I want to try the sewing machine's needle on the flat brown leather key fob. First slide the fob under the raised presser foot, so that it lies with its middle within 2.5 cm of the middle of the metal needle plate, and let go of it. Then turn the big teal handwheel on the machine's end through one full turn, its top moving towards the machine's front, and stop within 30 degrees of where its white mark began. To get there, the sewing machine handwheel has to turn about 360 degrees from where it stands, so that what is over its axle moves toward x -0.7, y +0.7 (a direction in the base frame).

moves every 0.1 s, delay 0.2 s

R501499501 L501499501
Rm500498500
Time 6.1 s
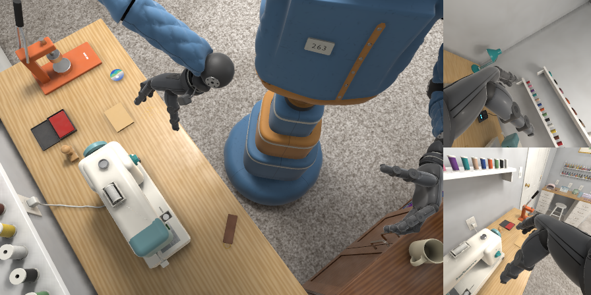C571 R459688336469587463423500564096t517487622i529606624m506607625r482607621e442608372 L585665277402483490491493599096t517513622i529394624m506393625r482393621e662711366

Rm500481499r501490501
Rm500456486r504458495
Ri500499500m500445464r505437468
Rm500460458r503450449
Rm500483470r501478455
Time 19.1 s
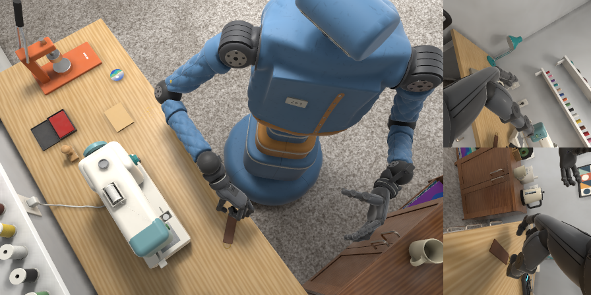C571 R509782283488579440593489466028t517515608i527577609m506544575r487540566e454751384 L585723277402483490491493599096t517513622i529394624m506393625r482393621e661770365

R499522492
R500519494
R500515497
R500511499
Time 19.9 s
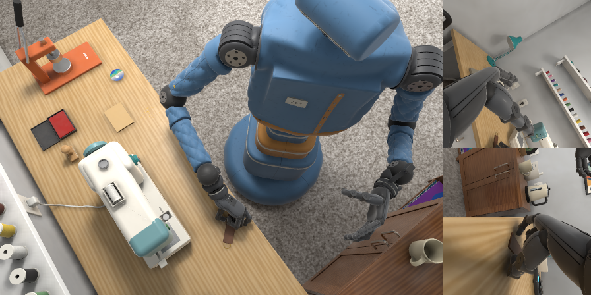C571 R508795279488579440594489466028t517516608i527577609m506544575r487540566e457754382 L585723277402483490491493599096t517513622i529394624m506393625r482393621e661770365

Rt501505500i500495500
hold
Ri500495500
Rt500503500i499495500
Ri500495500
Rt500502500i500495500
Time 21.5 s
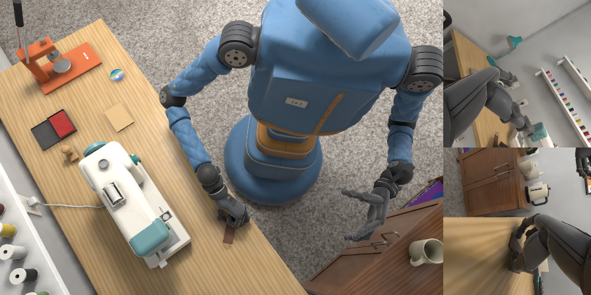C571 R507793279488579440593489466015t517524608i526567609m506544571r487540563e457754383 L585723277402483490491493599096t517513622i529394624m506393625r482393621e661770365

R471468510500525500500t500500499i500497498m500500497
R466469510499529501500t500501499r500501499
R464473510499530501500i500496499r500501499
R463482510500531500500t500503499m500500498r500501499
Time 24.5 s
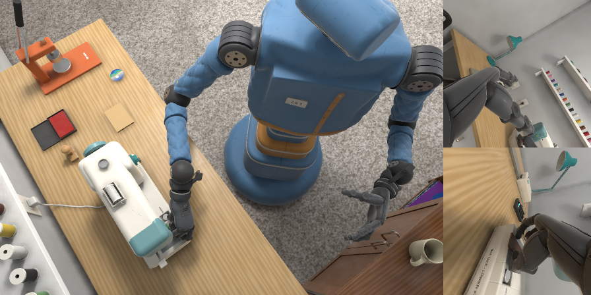C571 R461778272451579463548489413015t517524608i526567609m506544566r487541560e461757384 L585723277402483490491493599096t517513622i529394624m506393625r482393621e661770365

Rt500498500m500500499
Rt500497500i500502500
Rt500497500i500503500
Rt500495500i501508500m500500502r500500501
Rt500494500i501509500m500500505r500499504
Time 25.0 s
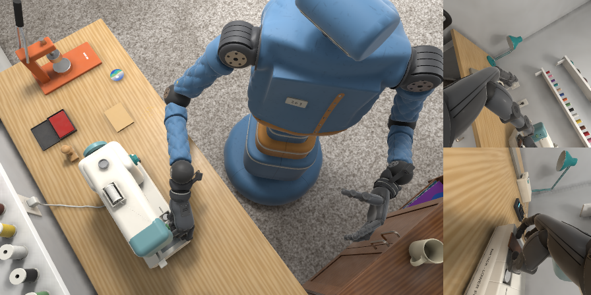C571 R461778272451579463547489413018t517521608i526569609m506544566r487541560e461757384 L585723277402483490491493599096t517513622i529394624m506393625r482393621e661770365

Rt500496500m500500506r500499505
Ri500502500m500500506r500499505
R502497501
R508490504500501500500
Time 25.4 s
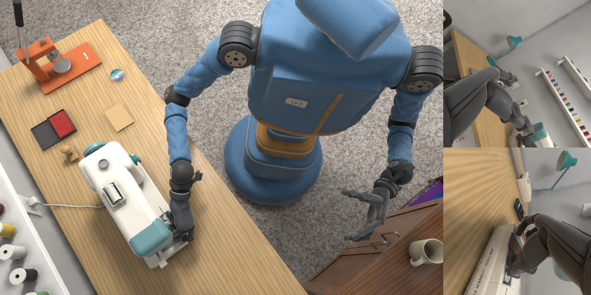C571 R461778272451579463547489413028t517516608i527578609m506544571r487540564e461757384 L585723277402483490491493599096t517513622i529394624m506393625r482393621e661770365

R516482506500503501500m500500501
R526475502502509503500
R532470493504515504500
R525467476504519504500
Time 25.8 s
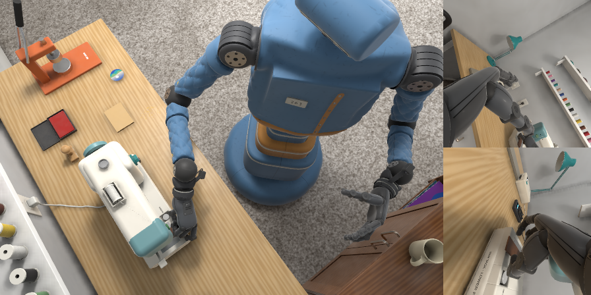C571 R465774273449578465544490411028t517515608i527577609m506544574r487540566e464759381 L585723277402483490491493599096t517513622i529394624m506393625r482393621e661770365

R513466462504520505500r500500501
R505467456504519505500
R502468456504518505500
R497469457504516505500
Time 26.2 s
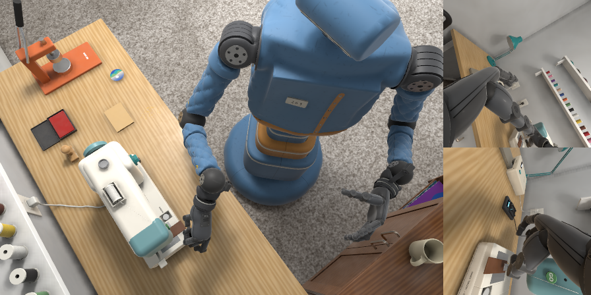C571 R473760262437576486518498402028t517515608i527577609m506544575r487540567e478757352 L585723277402483490491493599096t517513622i529394624m506393625r482393621e661770365

R491471460503514504500
R478479471501509502500
R467487481500503501500
R461494487
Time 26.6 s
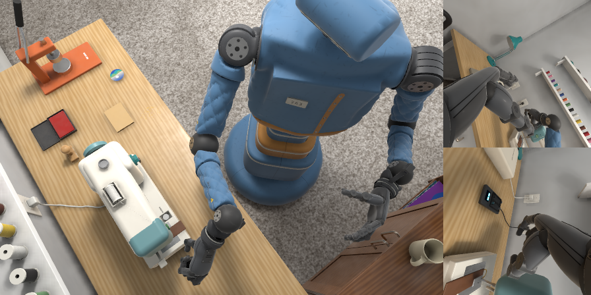C571 R471747244431572506495504400028t517515608i527577609m506544575r487540567e486742331 L585723277402483489491493599096t517513622i529394624m506393625r482393621e661770365

R464499490
R477509495
R490518499
R497520501500500500500
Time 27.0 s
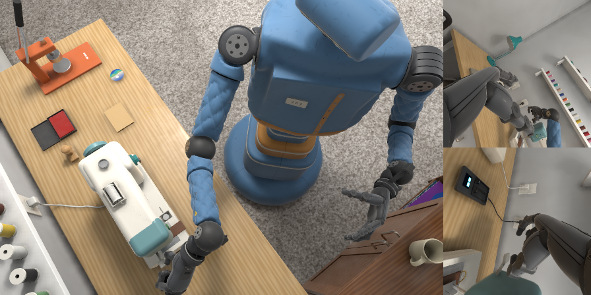C571 R456746238431572507493504400028t517515608i527577609m506544575r487540567e482738330 L585723277402483489491493599096t517513622i529394624m506393625r482393621e661770366

R499519502
R499517502
R499513503t501499501
R499507503t501498501
